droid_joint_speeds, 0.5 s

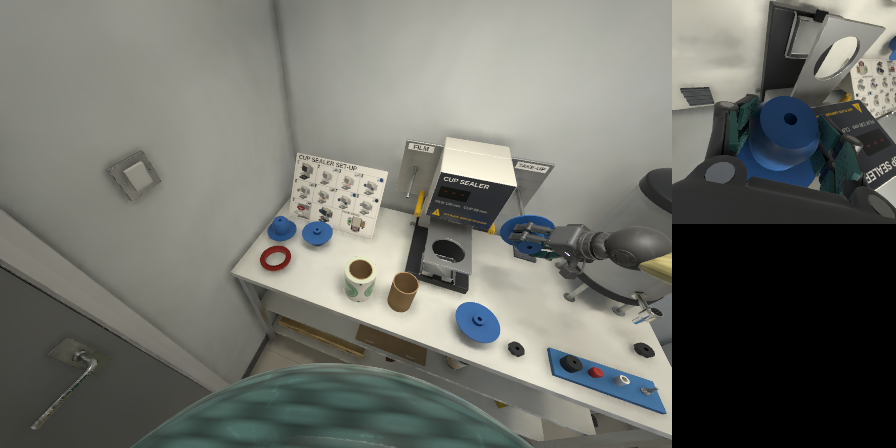R joints 44 99 121 124 76 31 -119, 633 -511 298, 67 23 -71, 25 83 50, 74. Torso joints 773. Base. Camera 131 4 843, 70 5 -72, 7 -100 0

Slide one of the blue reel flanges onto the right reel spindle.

[0.01, -0.04, 0.02, -0.05, 0.08, 0.05, -0.09, 0.43, 0.000, 0.000, 0.000, 0.000]
